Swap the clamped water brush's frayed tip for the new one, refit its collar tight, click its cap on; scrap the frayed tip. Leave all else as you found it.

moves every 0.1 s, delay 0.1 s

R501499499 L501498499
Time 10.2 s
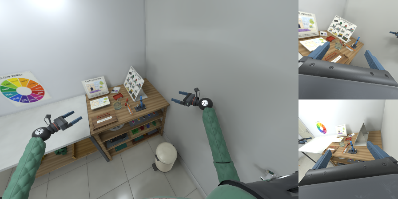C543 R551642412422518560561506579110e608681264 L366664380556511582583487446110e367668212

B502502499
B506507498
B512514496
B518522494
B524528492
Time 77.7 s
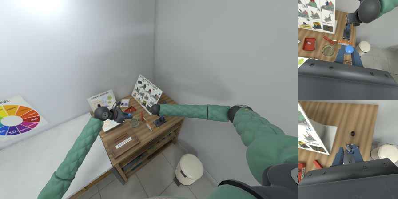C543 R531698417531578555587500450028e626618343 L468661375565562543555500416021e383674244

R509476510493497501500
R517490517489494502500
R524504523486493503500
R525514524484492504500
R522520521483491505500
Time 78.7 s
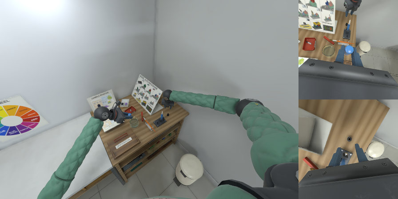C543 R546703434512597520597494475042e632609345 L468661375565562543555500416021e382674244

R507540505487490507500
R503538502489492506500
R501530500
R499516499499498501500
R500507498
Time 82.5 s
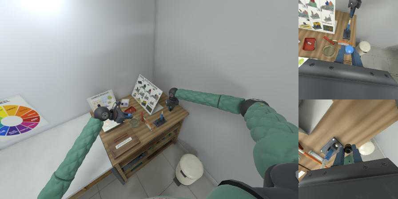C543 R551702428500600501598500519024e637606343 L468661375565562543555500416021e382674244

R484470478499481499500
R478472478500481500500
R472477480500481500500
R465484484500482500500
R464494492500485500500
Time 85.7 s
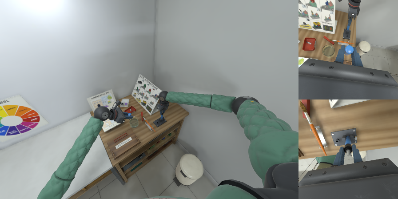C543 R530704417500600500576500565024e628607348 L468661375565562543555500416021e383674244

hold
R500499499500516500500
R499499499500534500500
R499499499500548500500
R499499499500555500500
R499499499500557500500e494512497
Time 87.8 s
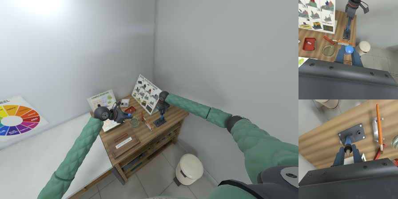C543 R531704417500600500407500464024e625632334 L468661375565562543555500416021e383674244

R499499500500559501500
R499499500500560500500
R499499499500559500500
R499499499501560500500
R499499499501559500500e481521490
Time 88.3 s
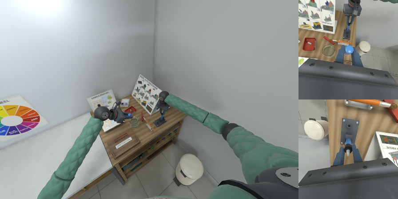C543 R531704418500600500421500562024e620643328 L468661375565562543555500416021e383674245

R499499499500558500500
R499499499500560501500
R499499499501560501500e475524488
R499499499500559500500
R499499499500554500500
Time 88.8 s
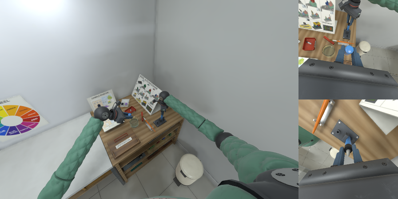C543 R531705417500600500514500599024e612654320 L468661375565562543555500416021e383674244

R499499499501537500500
R499499499500519500510
R500499499500506500509
hold
hold
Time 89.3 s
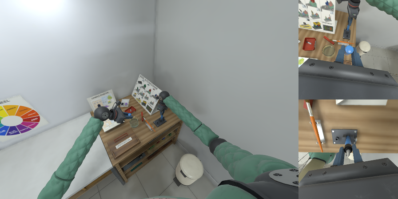C543 R531705418500600499564500577034e605661316 L468661375565562543555500416021e383674245

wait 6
R500498499
hold
hold
R500498499500483500500e506490510
R500498499500465500500
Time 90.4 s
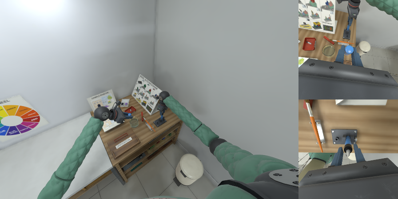C543 R531705418500600499562500578033e605661316 L468661375565562543555500416021e383674244

R501498500500453500500
R500499499500448501500e516479518
R501498499500446501500
R501497499500445501500
R499498498500444500500
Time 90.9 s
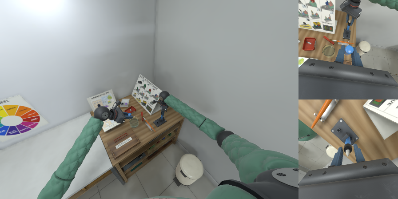C543 R531705417500600500481500598033e615651322 L468661375565562543555500416021e383674244

R499498499500444500500e509477518
R499498499500445500500
R500498499500445500500
R500499499500444500500
R499498499500445500500
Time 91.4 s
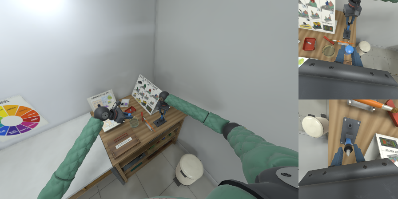C543 R531705417501600500407500538033e621640329 L468661375565562543555500416021e383674244

R499497499500444500500e503481515
R499497498499444500500
R500498499499445500500
R500499499500445500500
R499498499500444500500
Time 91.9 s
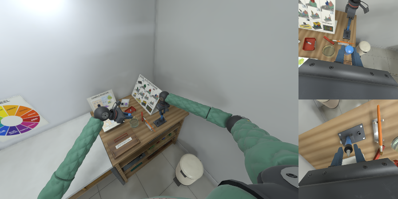C543 R531705418500600500417500444033e625631335 L468661375565562543555500416021e383674244

R499498498500444500500e499484513
R499498499500444500500
R500498499500445500500
R499498499500445500500
R500497499500444500500
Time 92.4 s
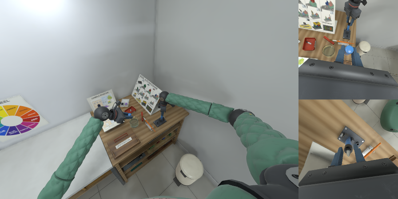C543 R531705417500600500501500400033e627623339 L468661375565562543555500416021e383674244

R499498498500443500500
R499498499500445500500e495487512
R499498499500444500500
R499498499500444500500
R500498498500444500500
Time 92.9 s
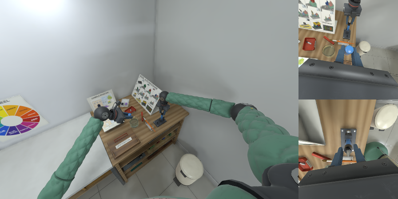C543 R531705417500600500584500446033e628616343 L468661375565562543555500416021e383674244

R500498499500444500500
R500498499500444500500
R499498499500445500500e493489510
R499498499500445500500
R499497499500448500500
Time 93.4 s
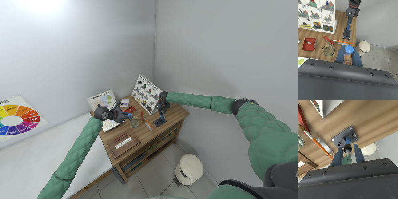C543 R531705417500600500591500541033e628610347 L468661375565562543555500416021e383674244

R499499498500464500500
R499498499500483500500
R500498499500496500500
hold
hold
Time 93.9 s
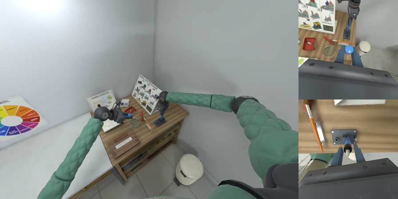C543 R531705417500600500566500575033e628607348 L468661375565562543555500416021e383674244

R499499498500500500485
hold
hold
hold
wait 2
R500499500500517500490
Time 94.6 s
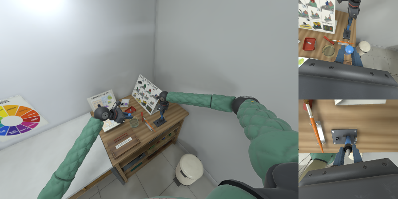C543 R531705417500600500566500575024e628607348 L468661375565562543555500416021e383674244

R500499500500534500500
R500499500501547500500e494510499
R500499500501553499500
R500499500500556499500
R500499500500556500500
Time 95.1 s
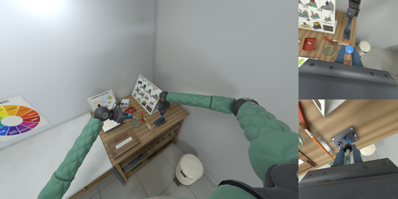C543 R531705417500600500597500526024e629610347 L468661375565562543555500416021e383674244

R500499500500556499500
R500499500500557499500
R500499500501557500500e494513497
R501499500501557499500
R501499500500557499500
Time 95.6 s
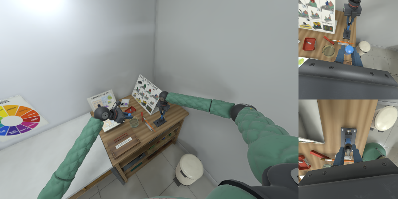C543 R530705417499600500575500434024e628616343 L468661375565562543555500416021e383674244

R501499500500557500500
R501499500500557500500
R501499499500558499500
R501499499500557499500e490515496
R501499499500556500500
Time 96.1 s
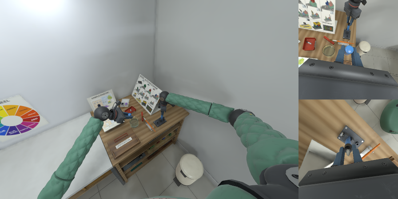C543 R531705417500600500486500401024e628624339 L468661375565562543555500416021e383674244

R501499499500557500500
R501499499499557500500
R501499499499556500500e488517494
R501499499500557500500
R501499498500557500500
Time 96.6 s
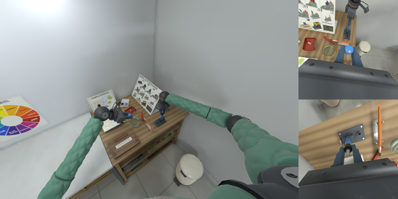C543 R531705417500600500410500457024e625631334 L468661375565562543555500416021e383674244

R500499498500556500500
R500499498500557500500e486519493
R500499498500558500500
R500499498500556500500
R500499499500557500500
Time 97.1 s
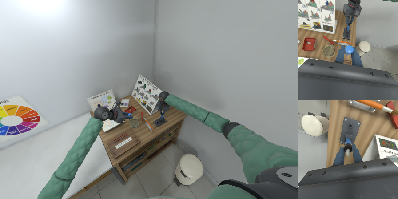C543 R531705417500600500414500552024e621640329 L468661375565562543555500416021e383674244

R500499499500556500500e481521491
R500499499500557500500
R500499499500557500500
R499499499500555500500e477521489
R499499499500556500500
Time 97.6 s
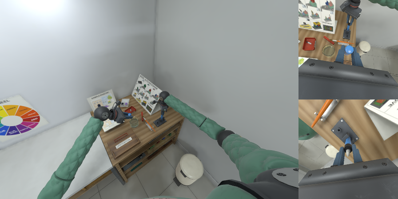C543 R531705418500600500497500600024e614652322 L468661375565562543555500416021e383674244

R499499499500552500500
R500499499501535500500
R500499500501517500510
R500499500500505500509
hold
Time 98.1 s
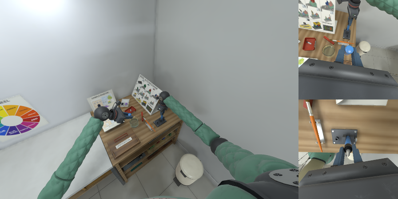C543 R531705418500600500564500577028e606660316 L468661375565562543555500416021e383674245

hold
hold
hold
R499498498501483500500e505491509
R499498498500466500500
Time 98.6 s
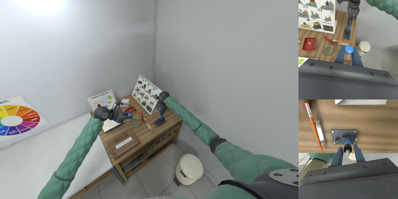C543 R531705418500600500563500577033e606660316 L468661375565562543555500416021e383674244

R501497499500453500500
R500498500500447501500e515478519
R500498499500444501500
R500498499500444500500
R500498499500445500500e510478518
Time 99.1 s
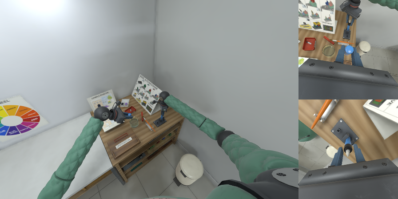C543 R531705417500600500481500598033e615651322 L468661375565562543555500416021e383674244

R499498499500445500500
R500498499500445500500
R499498498500444500500
R500497499500444500500e505480516
R499498499499444500500
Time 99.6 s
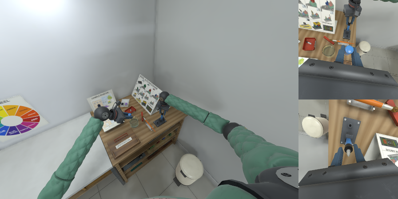C543 R531705417500600501408500539033e622640329 L468661375565562543555500416021e383674244

R500498499499444500500
R499498499500445500500
R499498499500444500500
R499498499500444500500e500483514
R499498499500445500500
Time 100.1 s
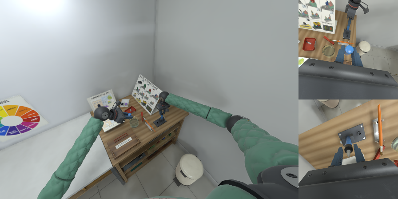C543 R531705417500600500418500443033e625631335 L468661375565562543555500416021e383674244

R499498499500445500500
R499498498499444500500
R500497499500444500500
R500498499500444500500
R500498499500444500500e497486512
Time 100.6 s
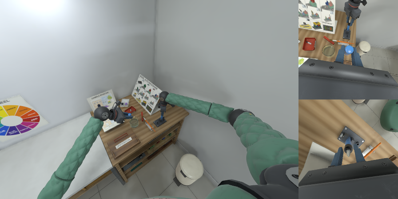C543 R531705417500600500501500400033e627623339 L468661375565562543555500416021e383674244

R499498499500444500500
R499498499500445500500
R499498499500444500500
R499498498500443500500
R499498499500445500500e495488510
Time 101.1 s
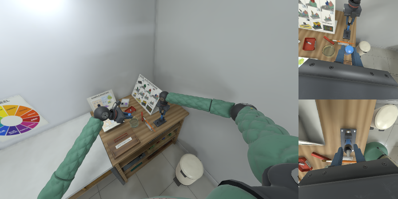C543 R531705417500600500584500446033e628616343 L468661375565562543555500416021e383674244

R500499498500445500500
R500498499500443500500
R500498498500444500500
R499497500500444500500
R499498499500449500500
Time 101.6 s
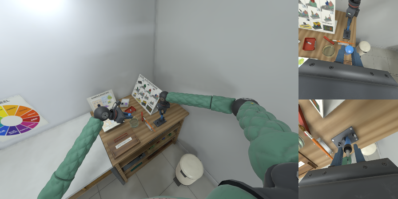C543 R531705417500600500591500541033e628609347 L468661375565562543555500416021e383674244

R499498499500465500500e492494508
R499498499500483500500
hold
hold
hold
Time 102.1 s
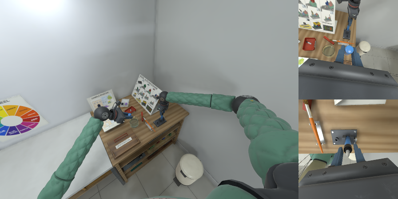C543 R531705417500600500566500575033e628606349 L468661375565562543555500416021e383674244

R500498498500500500485
hold
hold
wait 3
R499498500500517500490
R499498500500535500500
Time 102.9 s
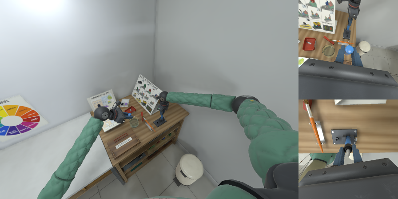C543 R531705417500600500566500575024e628606349 L468661375565562543555500416021e383674244

R500498500500548500500
R500498500501552500500
R500498500501556500500e494513497
R500498500500557500500
R500498500500557500500
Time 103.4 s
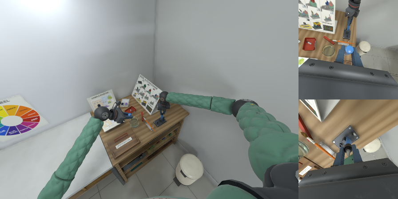C543 R531705417500600500600500508024e629611346 L468661375565562543555500416021e383674244

R500498500500556499500
R500498500500557499500e493513497
R501498500501556499500
R501498500500557499500
R501498500500557499500
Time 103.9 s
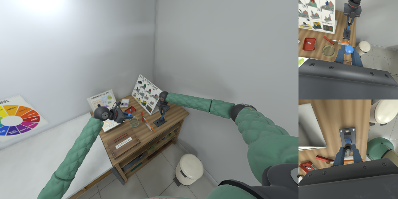C543 R530705417499600500561500421024e628617343 L468661375565562543555500416021e383674244

R501498500500557499500
R501499499500557499500e491515496
R501499499500557500500
R501499499500557500500
R501499499500557500500
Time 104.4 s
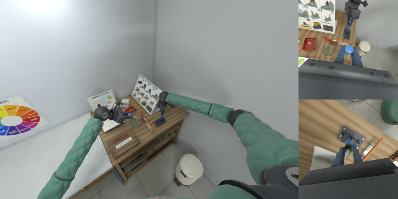C543 R531705417500600500468500405024e627624339 L468661375565562543555500416021e383674244

R501499499500557500500e489516495
R501499499500556500500
R501499498499556500500
R501499498499556500500
R500499498500557500500
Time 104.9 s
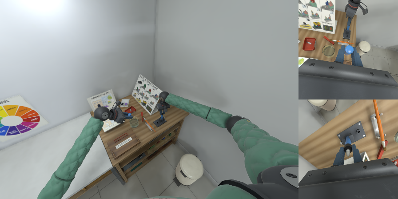C543 R531705417500600500403500474024e625632334 L468661375565562543555500416021e383674244

R500499498500556500500e486519493
R500499498500556500500
R500499498500557500500
R500499498500555500500
R500499499500556500500e482520491
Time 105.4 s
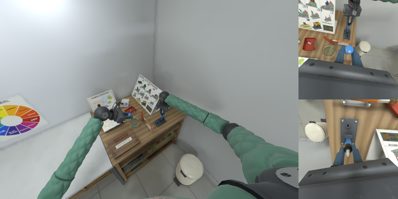C543 R531705417500600500425500567024e621642328 L468661375565562543555500416021e383674244

R500499499500555500500
R499499499500557500500
R499499499500556500500
R499499499500555500500e476521489
R499499499500553500500
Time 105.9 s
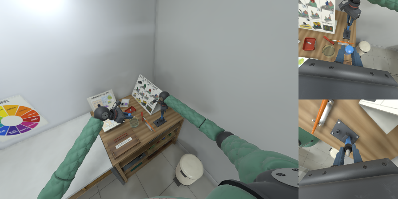C543 R531705418500600500514500599024e613653321 L468661375565562543555500416021e383674244

R500499499500536500500
R499499500500517500510
R500499500500505500509
hold
hold
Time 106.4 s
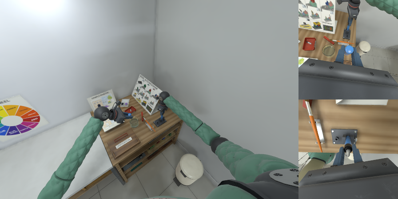C543 R531705418500600500563500578034e607659317 L468661375565562543555500416021e383674245

hold
hold
R499497498
hold
hold
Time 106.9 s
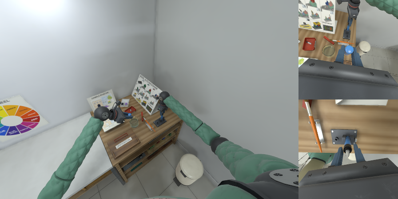C543 R531705418500600499563500578033e607659317 L468661375565562543555500416021e383674244

hold
hold
R499499499500483500500
R499499499500466500500e511484514
R500498499501454500500
R501497499500449501500
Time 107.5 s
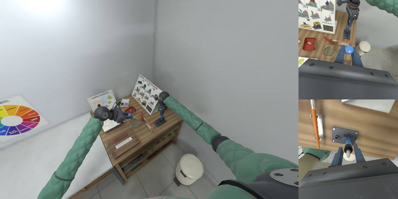C543 R531706418500600499543500590033e610657319 L468661375565562543555500416021e383674244

R500498499500447501500
R500497500500446500500e511478519
R500498499500446500500
R500498499500446500500
R500499498500447500500
